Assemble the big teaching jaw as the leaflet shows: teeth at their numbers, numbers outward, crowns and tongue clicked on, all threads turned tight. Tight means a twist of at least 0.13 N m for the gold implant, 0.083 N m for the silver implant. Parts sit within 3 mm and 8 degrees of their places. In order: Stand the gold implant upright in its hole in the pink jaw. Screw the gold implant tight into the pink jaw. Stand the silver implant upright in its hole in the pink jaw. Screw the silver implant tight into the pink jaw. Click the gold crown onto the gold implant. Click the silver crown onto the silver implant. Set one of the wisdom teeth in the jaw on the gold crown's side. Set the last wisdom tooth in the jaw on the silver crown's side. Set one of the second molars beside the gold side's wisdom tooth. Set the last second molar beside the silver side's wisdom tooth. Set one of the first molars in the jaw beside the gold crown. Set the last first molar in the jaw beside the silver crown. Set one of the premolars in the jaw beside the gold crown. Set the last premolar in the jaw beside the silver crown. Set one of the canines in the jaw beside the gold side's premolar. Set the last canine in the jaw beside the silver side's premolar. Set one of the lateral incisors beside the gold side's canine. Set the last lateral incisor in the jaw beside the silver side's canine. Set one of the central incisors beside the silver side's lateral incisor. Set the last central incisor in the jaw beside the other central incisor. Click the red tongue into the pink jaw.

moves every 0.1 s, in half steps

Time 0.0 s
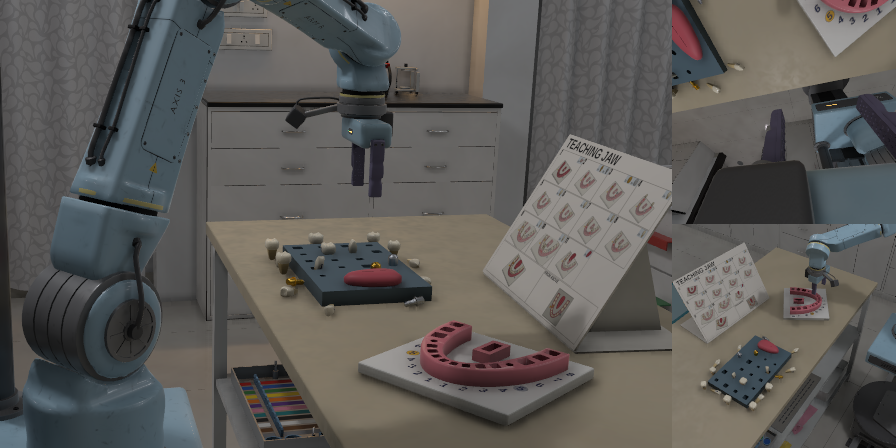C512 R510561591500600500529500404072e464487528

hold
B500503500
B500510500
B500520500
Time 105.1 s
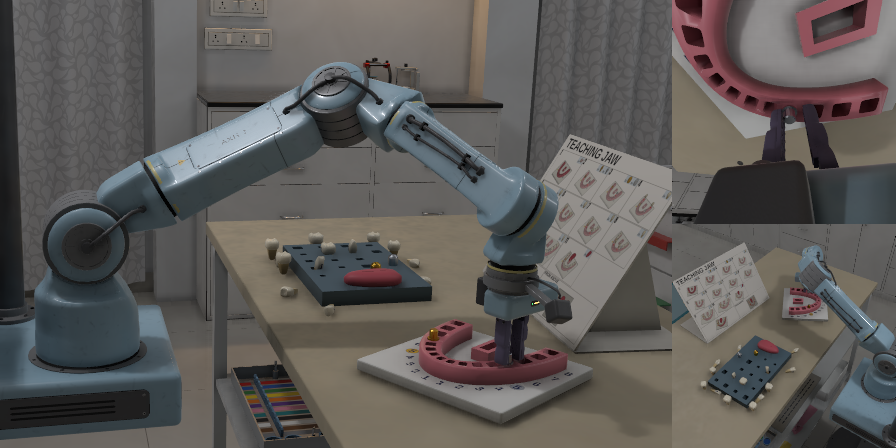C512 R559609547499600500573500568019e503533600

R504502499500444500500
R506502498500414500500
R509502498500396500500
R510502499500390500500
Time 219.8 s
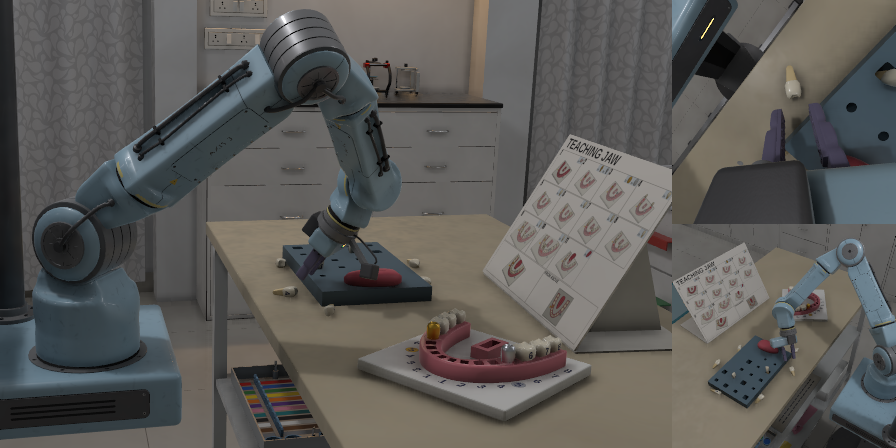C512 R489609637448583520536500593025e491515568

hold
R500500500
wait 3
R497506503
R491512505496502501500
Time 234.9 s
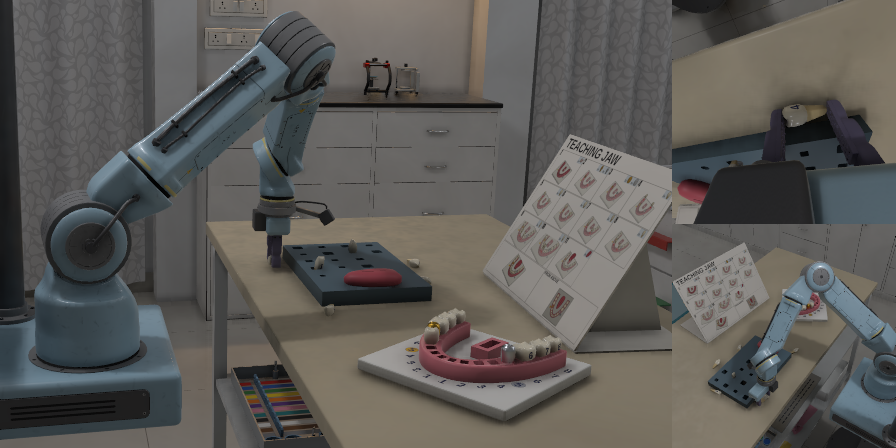C512 R474617681499600500475499597043e485516618

R482508489
R490508495
hold
R500502500
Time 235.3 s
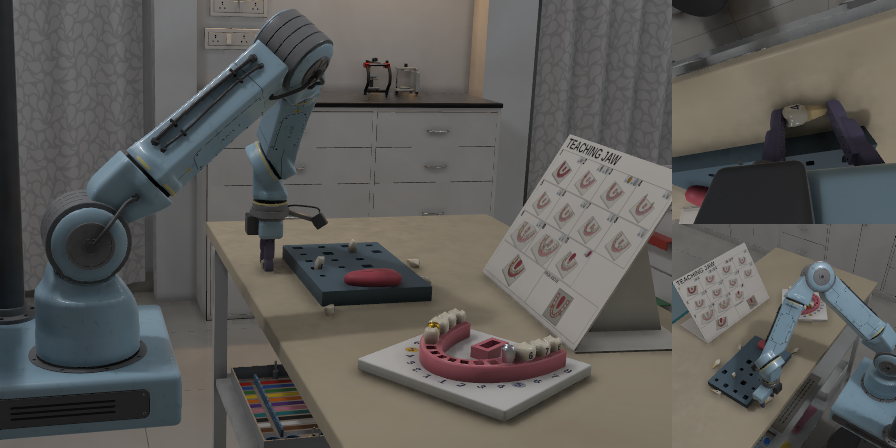C512 R471619680499600500475500597043e485515618

hold
hold
R500500497500500500510
R502500496500500500508
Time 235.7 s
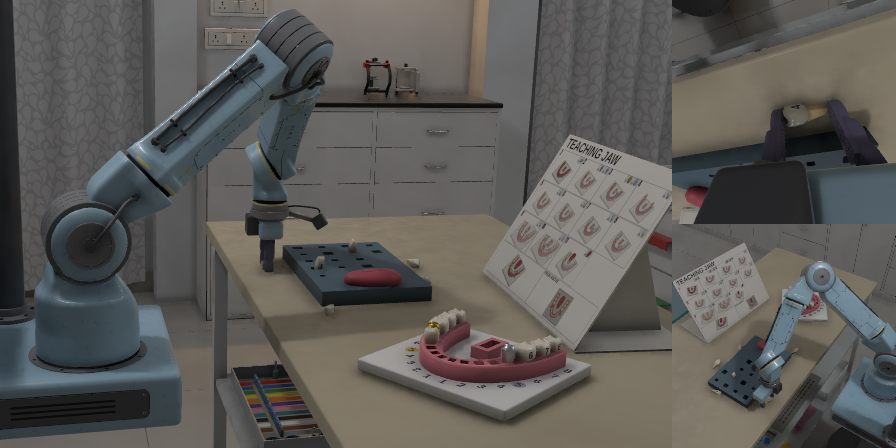C512 R472619679499600500475500597048e485515618

hold
hold
hold
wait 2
R500492500
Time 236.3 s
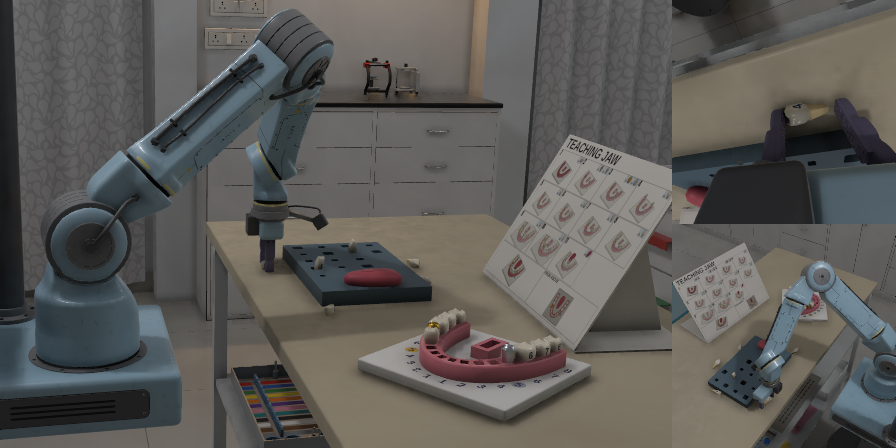C512 R472619679499600500475500597051e485515618

R500486500501498502500
R500478500504494502500
R502474499507486499500e504490473
R502474496513476500500
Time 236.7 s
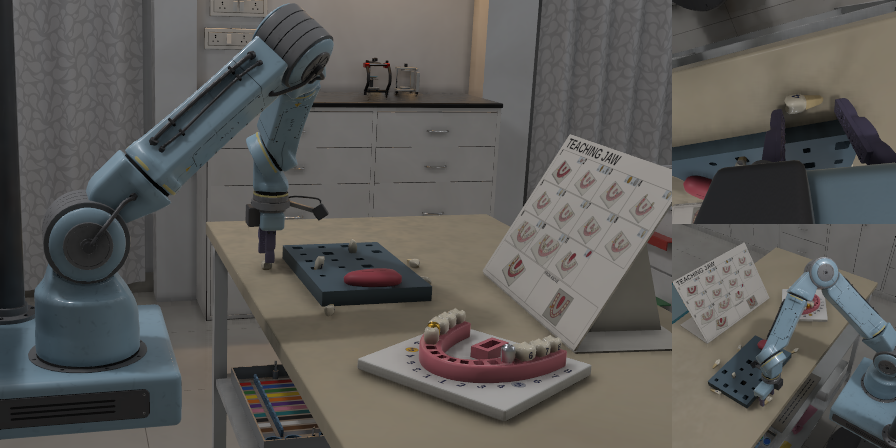C512 R472614679499600505468495594051e485513614

R503476495518466500496
R503484495524456498500
R502490493529450494493
R505492493530448493500
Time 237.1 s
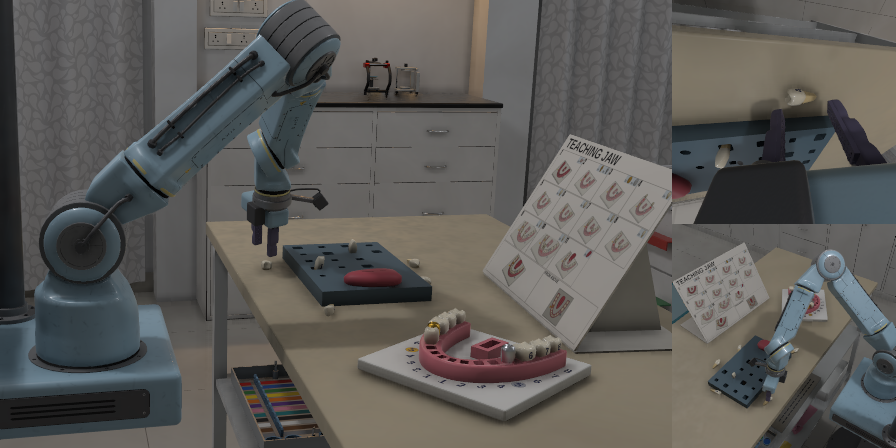C512 R472610678497597523438480576044e487512603

R505492493531448490497
R505494493531448487500
R504494492531448484497
R505492490531452481500e510506450
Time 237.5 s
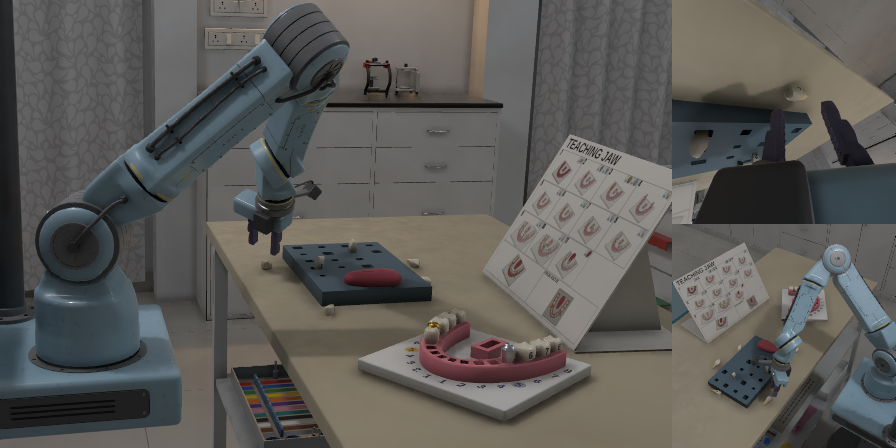C512 R473609676493590543412474540038e491513592

R504492492533454477496e505502456
R504492492532456476500e506504461
R504492492530458477497e521524451
R503496495527462477500e540552445
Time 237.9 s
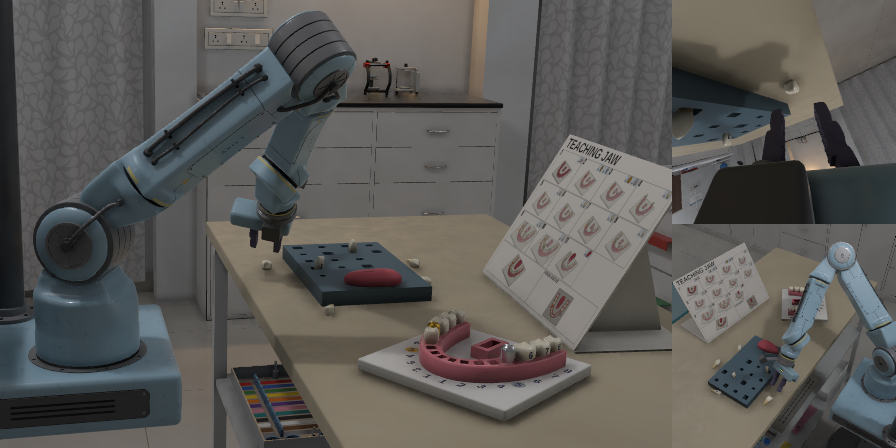C512 R474607674491579561401486503030e493515582

R503502500525468476500
R501506504520476480500
R502510506517484486497
R501510507509492492500
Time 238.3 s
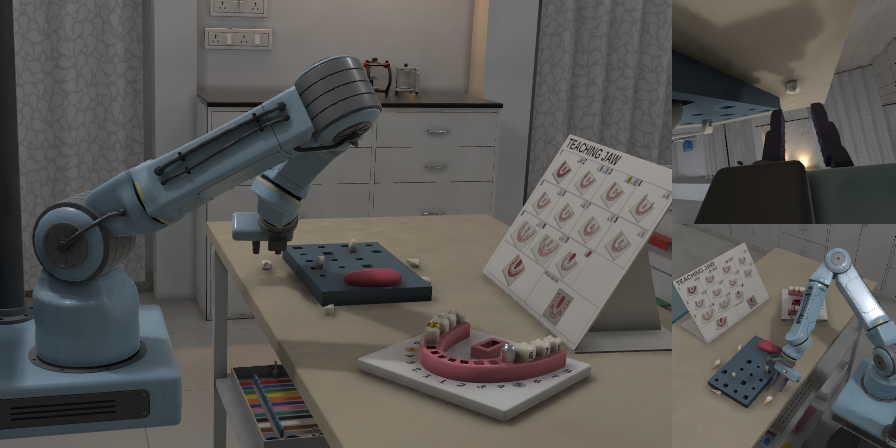C512 R474608675490570570401500486027e502529574

R499510508
hold
R501504502
hold
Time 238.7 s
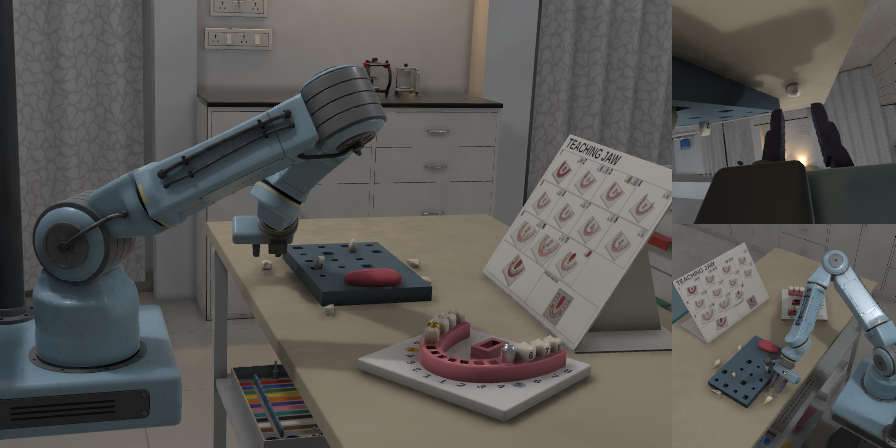C512 R474609676490570571401500486027e504532574

hold
hold
R498504504497500500500
R496510511494498500500
R496518519493498501500
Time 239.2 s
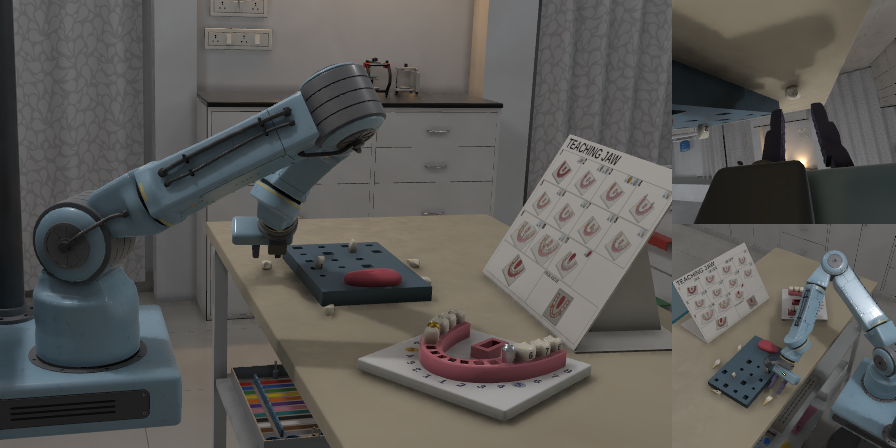C512 R474610677490572569401500485027e504531577

R497524524493498501500
R497526524
R497524524
R499518517
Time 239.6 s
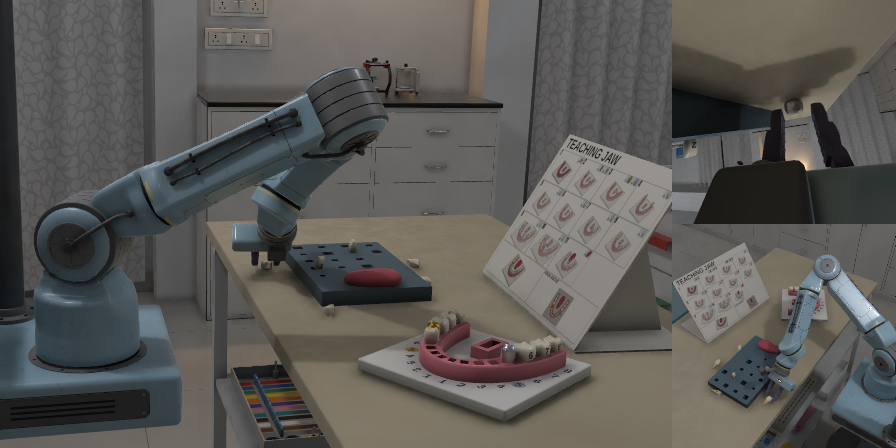C512 R473616682489574567401499484027e506534585

R498512510
R497506505
R497502503
hold
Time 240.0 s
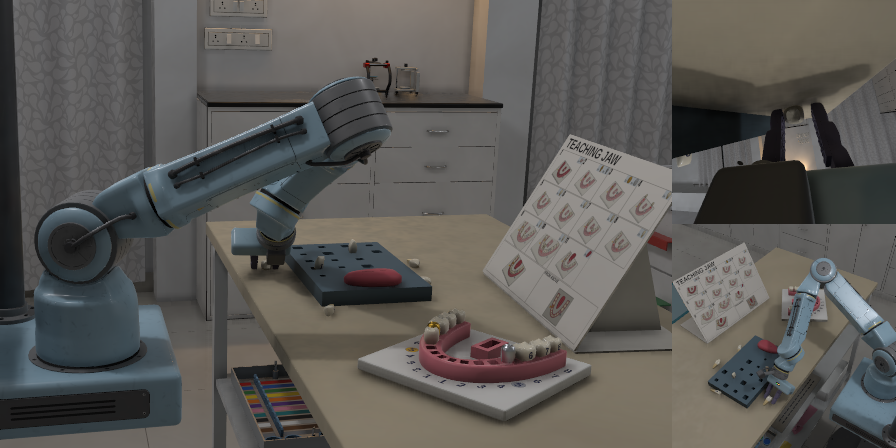C512 R473617684489574567401499484027e507536587

hold
R500500500500500500489
hold
hold
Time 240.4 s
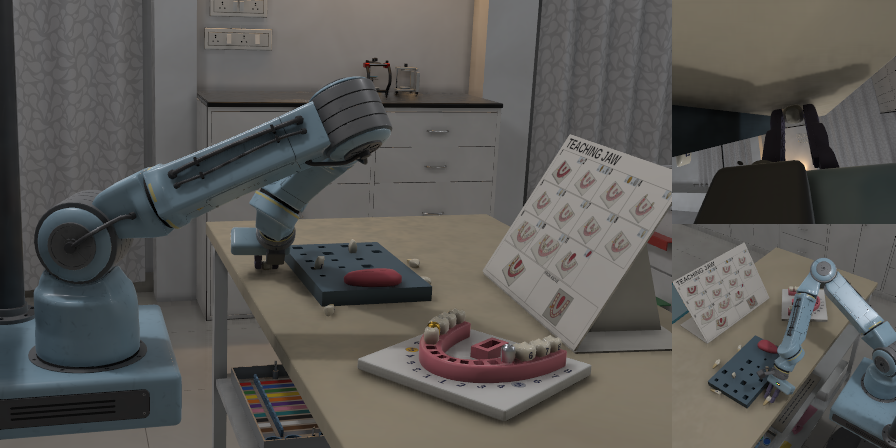C512 R472617684489574567401499484019e507536587

R499500498500500500494
hold
R500500500
hold
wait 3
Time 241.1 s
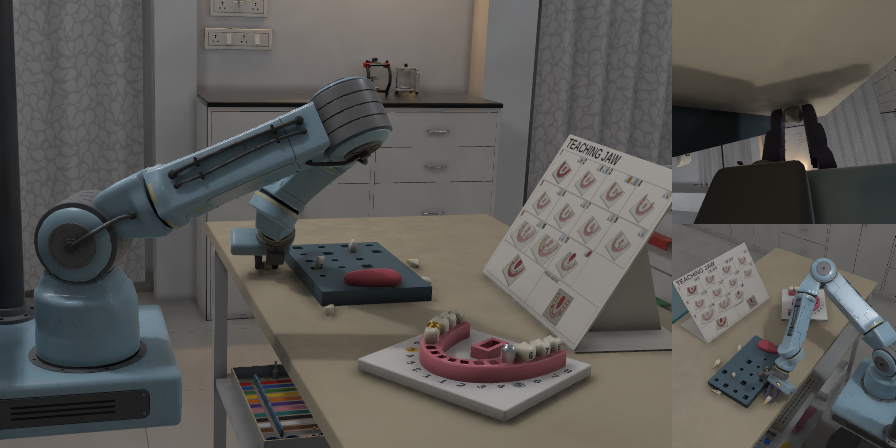C512 R472617684489574567401499484018e507536587

R502494496
R502486490
R501472483
R503460476
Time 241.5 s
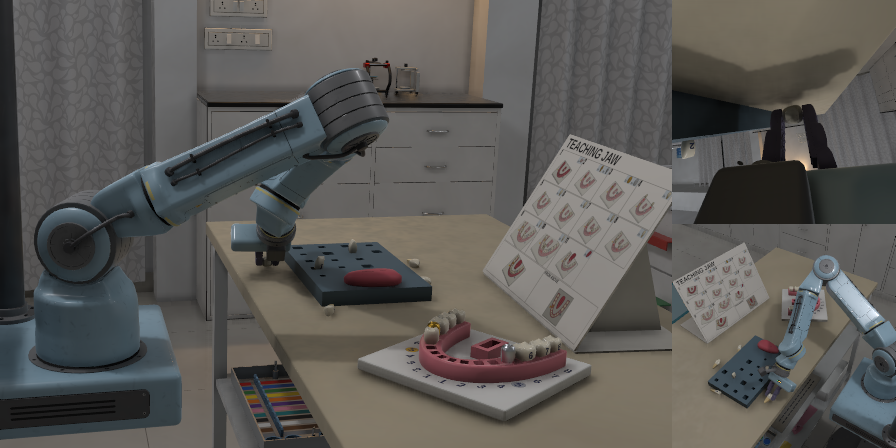C512 R473614682489574567401499484018e505532584

R504448468500502503500
R507442465498506504500
R509452471497508505500
R507466478495508507500
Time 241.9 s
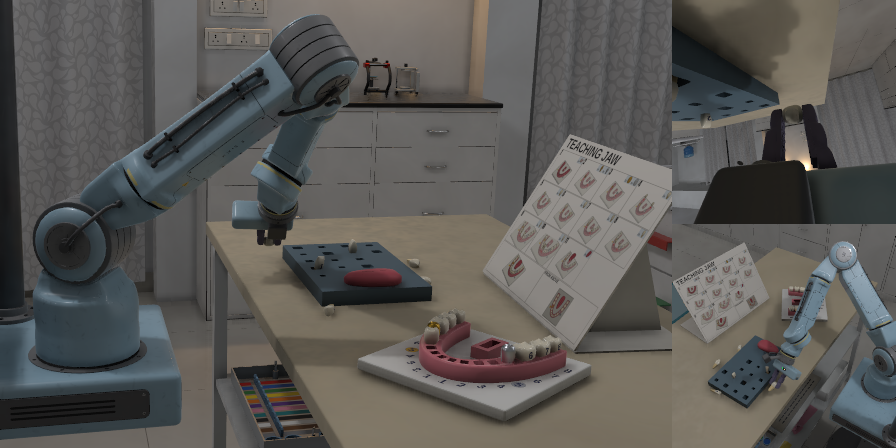C512 R474603675489574566401497488018e492514579

R510470481498510507500
R507472484498510507500
R515470477495516510500e391414545
R521464466493528516500e377416544
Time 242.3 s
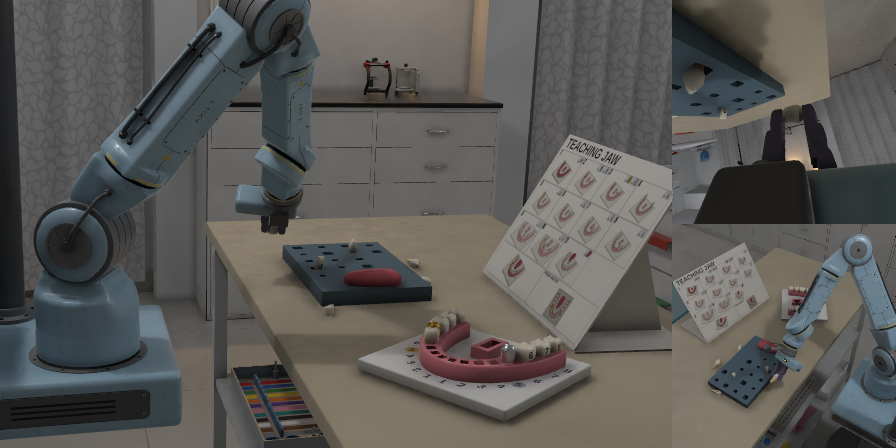C512 R477597670491576565401490498018e473497584

R530466451493538522500e390436531
R536478443491548526500
R539492441491554529500
R542500435490558532500
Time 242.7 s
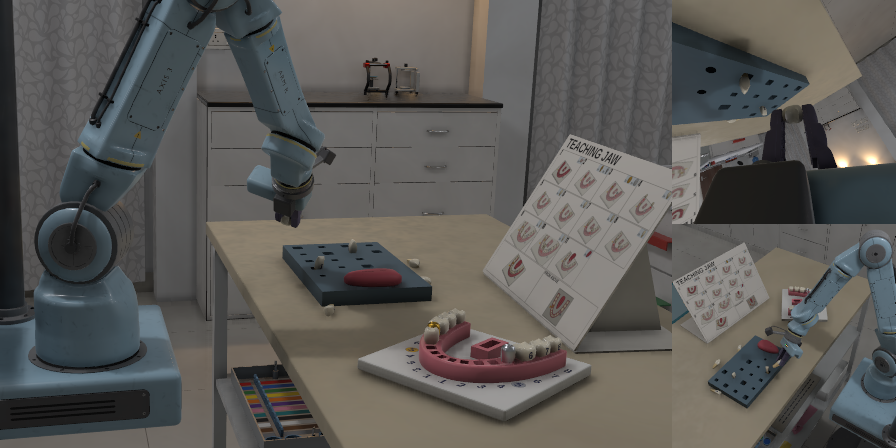C512 R484592659498579561410472533018e455487587

R542502435492558531500
R541502437493558529500
R542502435495558528500
R544502434498560528500
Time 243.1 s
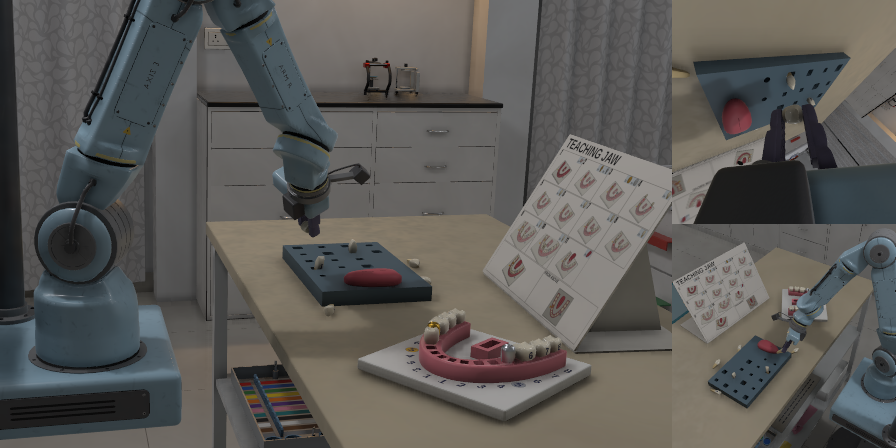C512 R493592645506582556440458568018e451485586

R542500435499560527500
R542500435499560524500
R542502435499562524500
R542502435502562524500
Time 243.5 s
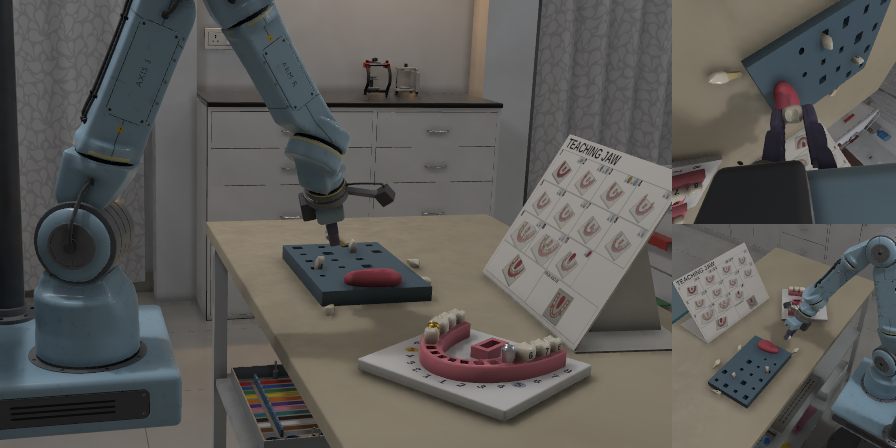C512 R503592631514585551486450586018e450485584

R541500437504560523500
R541500434505562522500
R541500434507562520500
R542502435508562519500
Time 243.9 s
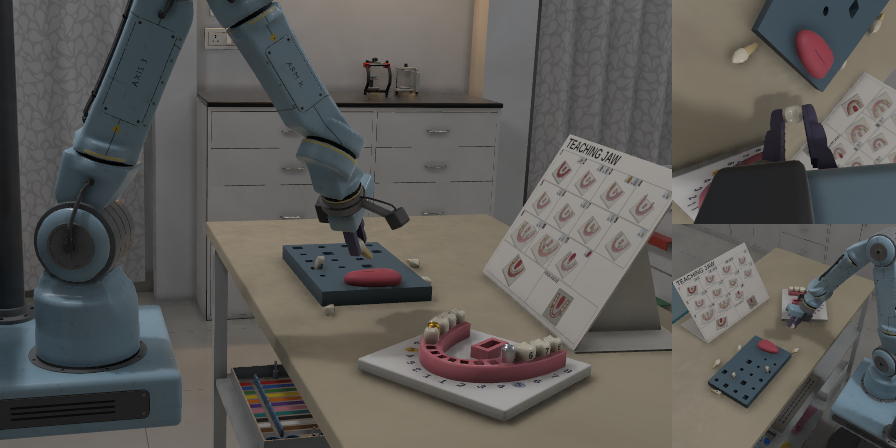C512 R512592617522586546534449579018e450485582

R542500435510564518500
R541500434511562517500
R539500435513560515500
R541500434514562517500
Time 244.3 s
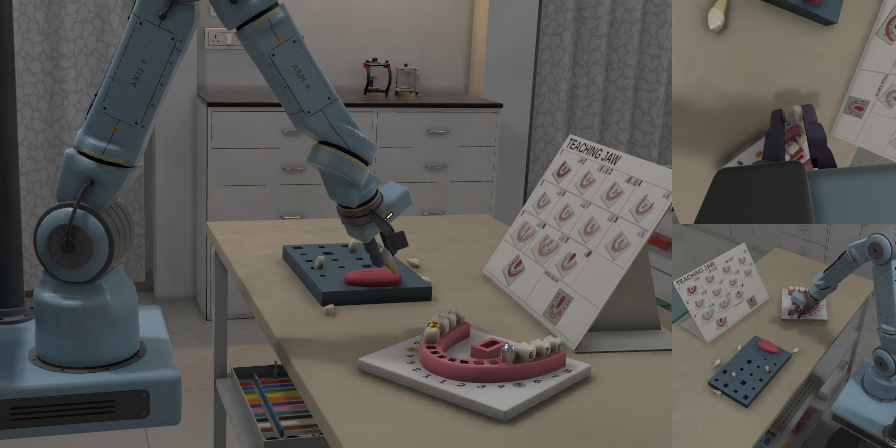C512 R521592603531586541572450549018e453486579

R542500435516564515500
R542500435516562513500
R541500434518562511500
R539498435520560512500e517508477
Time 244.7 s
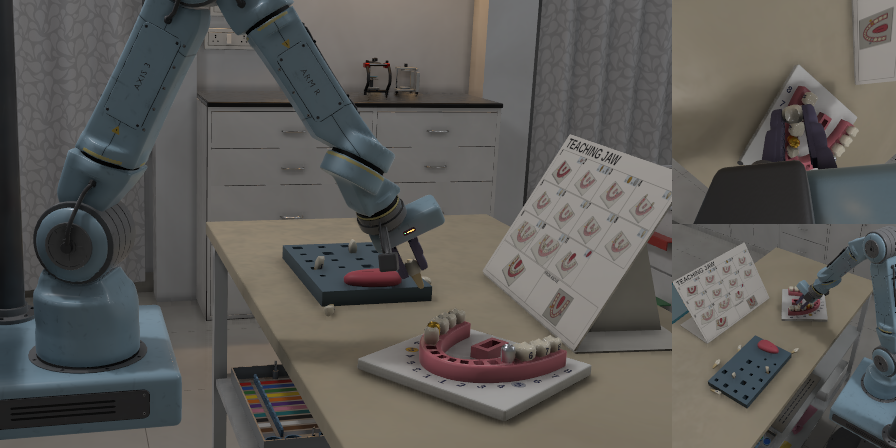C512 R531592588540585534590456503018e457488577

R539500438522560510500e519510476
R542500435523560509500
R541500437525560508500
R541498437524560506500
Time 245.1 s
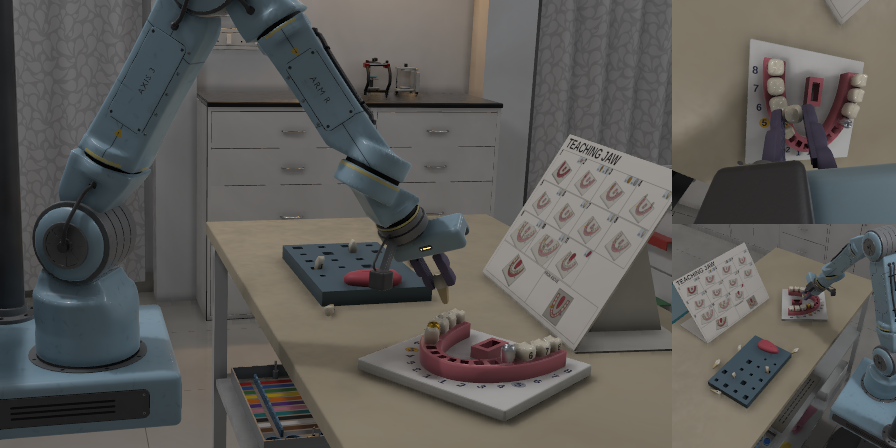C512 R539592575548583529584467456018e461490572

R541498434526560506500
R541502434528558505500
R539506438529556504500
R537514442528552502500
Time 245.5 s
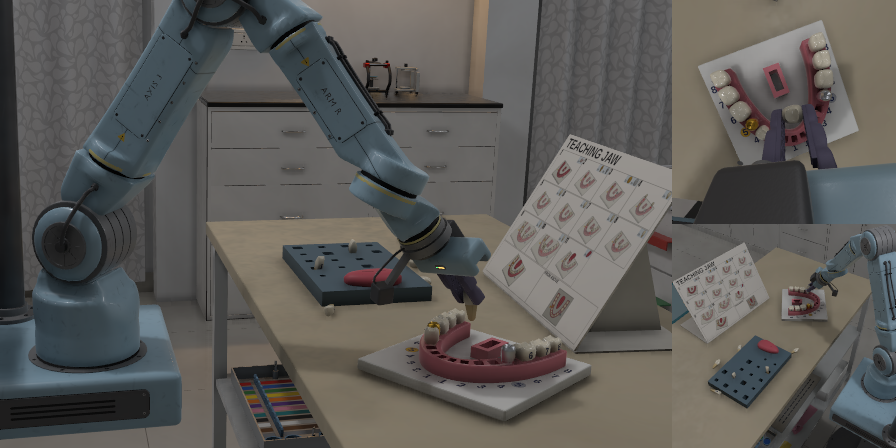C512 R549593561556580523556484419018e467494568

R534522445527548501500
R528528458521538500500
R516530473513524500500
R508524485507512499500
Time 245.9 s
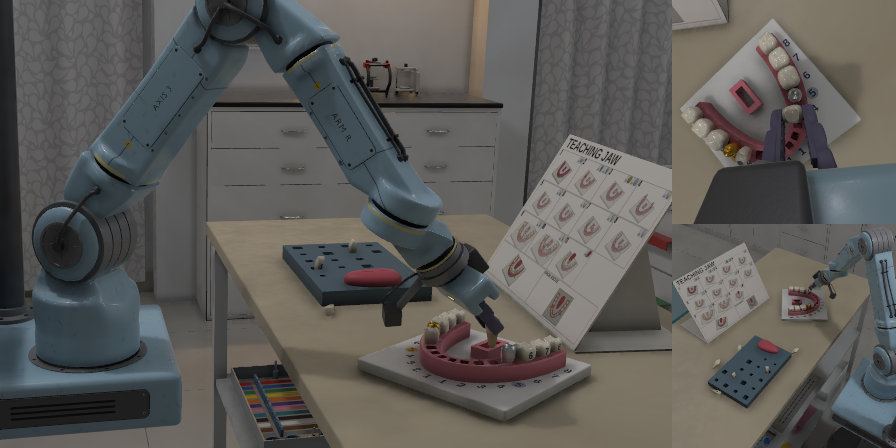C512 R555599551561577519531499405018e473499563

R503516495503506500500
R502508499
hold
hold
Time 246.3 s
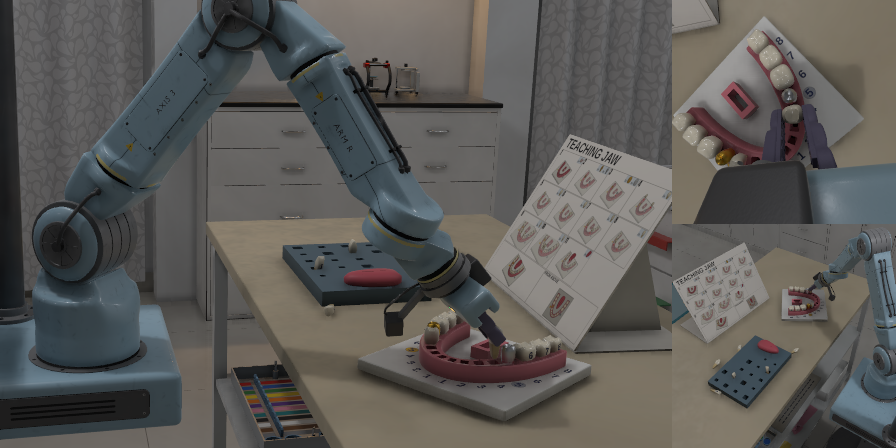C512 R555601551562577518528500404018e474500562

hold
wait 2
R500504500500498503500
R501508502
R501512502500498503500
